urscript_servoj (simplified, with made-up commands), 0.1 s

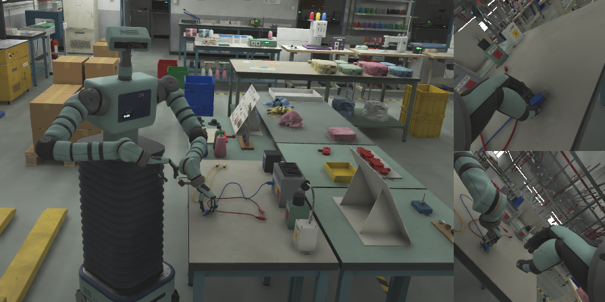R joints 37 65 -37 113 82 -36 4, 501 -169 200, 30 30 -90, 58 70 43, 25, tips 12 21 104, 18 59 105, 4 58 105. L joints 53 9 -57 67 35 -90 114, 553 -4 12, 5 -11 -99, -94 -35 -1, 13, tips 13 -27 104, 18 -52 105, 4 -54 104. Torso joints 293. Base. Camera 1677 -1292 914, -59 73 -34, 77 64 5
right: servoj([0.6375, 1.1267, -0.6445, 1.9726, 1.4376, -0.6358, 0.0718])
right: rq_move(176)
right: set_thumb([0.012, 0.021, 0.104])
right: set_index([0.018, 0.059, 0.105])
right: set_middle([0.004, 0.058, 0.105])
left: servoj([0.9262, 0.1592, -0.9895, 1.1644, 0.6089, -1.5630, 1.9822])
left: rq_move(212)
left: set_thumb([0.013, -0.027, 0.104])
left: set_index([0.018, -0.052, 0.105])
left: set_middle([0.004, -0.054, 0.104])
set_torso([0.293])
set_base([0.000, 0.000, 0.0000])

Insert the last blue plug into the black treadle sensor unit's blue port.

right: servoj([0.6388, 1.1271, -0.6445, 1.9722, 1.4392, -0.6367, 0.0719])
right: set_thumb([0.013, 0.020, 0.104])
right: set_middle([0.004, 0.059, 0.105])
left: servoj([0.9234, 0.1574, -0.9912, 1.1590, 0.6093, -1.5551, 1.9825])
left: rq_move(255)
left: set_thumb([0.014, -0.040, 0.100])
left: set_index([0.017, -0.043, 0.102])
left: set_middle([0.004, -0.050, 0.104])
